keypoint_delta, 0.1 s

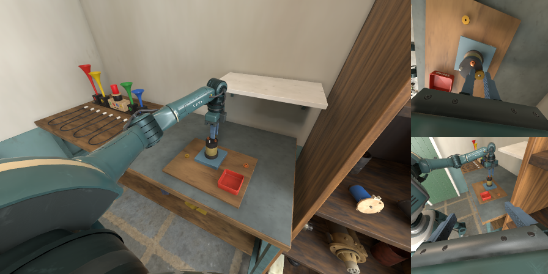R 385 180 82, -67 43 60, 64 -7 76, 110. L 39 396 561, -1 100 0, 41 1 91, 20. Base. Head 34 36. Camera 536, 0 59 81, 100 0 0

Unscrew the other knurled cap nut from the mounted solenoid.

R500500499 L499495500509499515496500488
